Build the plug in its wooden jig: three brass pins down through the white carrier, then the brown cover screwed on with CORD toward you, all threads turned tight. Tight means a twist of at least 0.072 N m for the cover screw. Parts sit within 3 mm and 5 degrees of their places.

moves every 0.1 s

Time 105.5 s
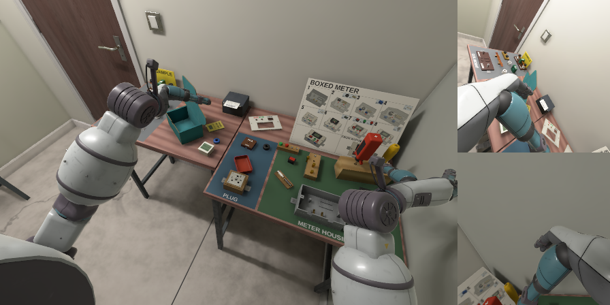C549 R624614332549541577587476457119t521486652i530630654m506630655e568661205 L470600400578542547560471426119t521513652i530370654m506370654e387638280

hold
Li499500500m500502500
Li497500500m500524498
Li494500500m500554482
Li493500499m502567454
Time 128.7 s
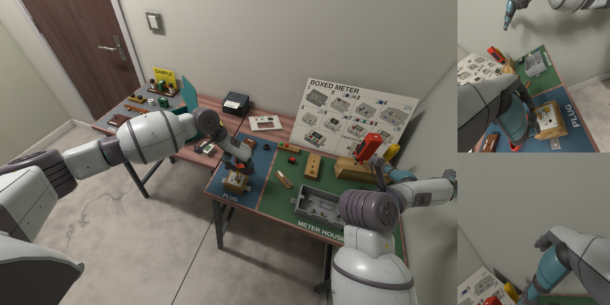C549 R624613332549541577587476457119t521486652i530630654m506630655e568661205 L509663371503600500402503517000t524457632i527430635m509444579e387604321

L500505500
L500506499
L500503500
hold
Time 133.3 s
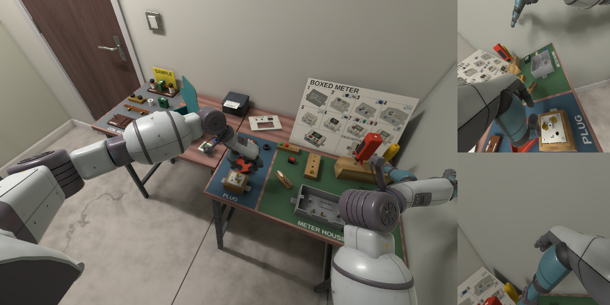C549 R624614332549541577587476457119t521486652i530630654m506630655e568661205 L515661371503600500400503509007t524461633i526422636m509446593e390605322

L511500501500495500500
L532501503500487500500
L546502503500482501500
L550501504500480501500
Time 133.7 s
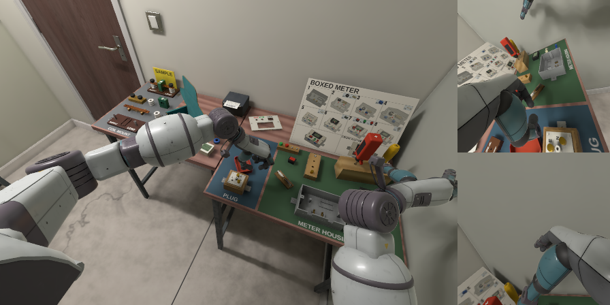C549 R624613332549541577587476457119t521486652i530630654m506630655e568661205 L528661373503600500401502490007t524462633i526422636m509446593e397608324

L549501504500479500500
L548502503501479500500
L547502503501479500500
L549501504501480500500
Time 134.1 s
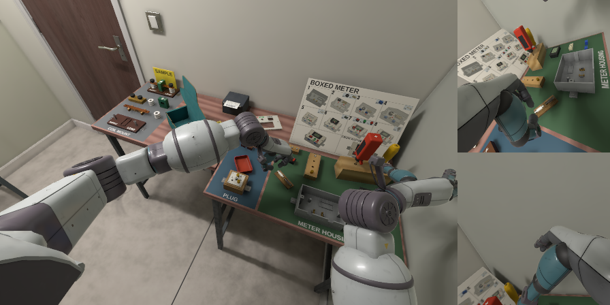C549 R624613332549541577587475457119t521486652i530630654m506630655e568661205 L547662374502600499408502462007t524462633i526422636m509446593e413615326

L549501504501480501500
L549501504501480501500e551514501
L549501504501479501500e553513499
L548501504501479500500e555511497
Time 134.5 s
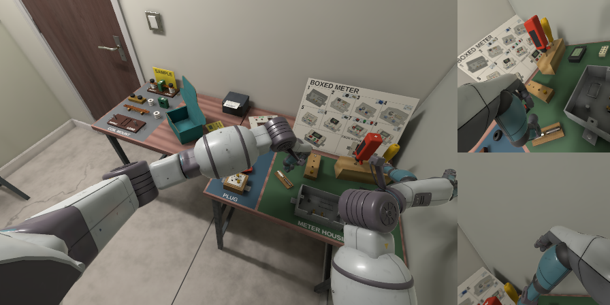C549 R624613332549541577587476457119t521486652i530630654m506630655e568661205 L566663376501600499422500437007t524462633i526422636m509446593e433621326

L547501503501480500500
L544501504502482501500
L536501503502485501500
L526501502501489500500
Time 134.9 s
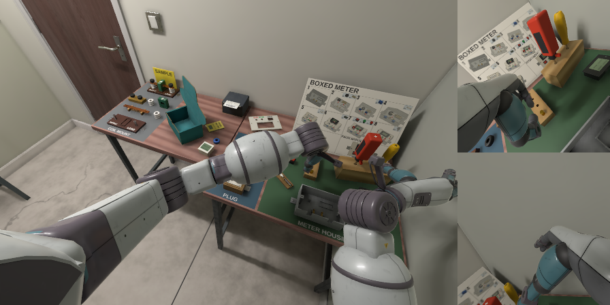C549 R624614332549541577587476457119t521486652i530630654m506630655e568661205 L582664377500600499439499420007t524462633i526422636m509446593e454624324

L513500501501494500500
L505500500
hold
hold
